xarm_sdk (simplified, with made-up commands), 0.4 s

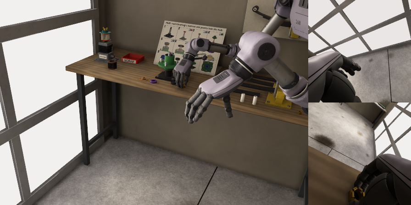R 489 -350 17, 0 0 -100, 70 71 0, 26, tips 15 26 124, 22 67 125, 5 67 125, -11 40 66, -27 38 59. L 593 425 255, 0 0 -100, -100 0 0, 96, tips 15 12 123, 26 -105 124, 5 -106 125, -16 -106 122, -40 -102 103. Base. Camera 845 1126 644, -12 -89 -44, -99 11 4
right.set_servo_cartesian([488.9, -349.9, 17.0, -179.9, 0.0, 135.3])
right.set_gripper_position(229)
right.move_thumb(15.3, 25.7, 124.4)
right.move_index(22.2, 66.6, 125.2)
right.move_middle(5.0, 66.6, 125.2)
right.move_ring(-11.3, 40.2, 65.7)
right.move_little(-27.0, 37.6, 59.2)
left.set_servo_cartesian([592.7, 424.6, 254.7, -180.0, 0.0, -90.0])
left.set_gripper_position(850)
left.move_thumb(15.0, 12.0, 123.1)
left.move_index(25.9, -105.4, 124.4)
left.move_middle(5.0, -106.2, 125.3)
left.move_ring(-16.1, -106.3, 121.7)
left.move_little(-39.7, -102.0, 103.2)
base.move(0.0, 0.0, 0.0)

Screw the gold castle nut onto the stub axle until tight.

right.set_servo_cartesian([491.8, -357.6, 49.3, -179.9, 0.0, 132.9])
right.set_gripper_position(81)
right.move_thumb(17.4, 54.9, 114.2)
right.move_index(21.2, 50.7, 120.8)
right.move_middle(5.0, 52.4, 120.0)
right.move_ring(-11.4, 40.2, 60.4)
right.move_little(-27.1, 37.6, 55.5)
left.set_servo_cartesian([592.4, 424.8, 254.8, -180.0, 0.0, -90.0])
base.move(0.1, -0.1, 0.0)
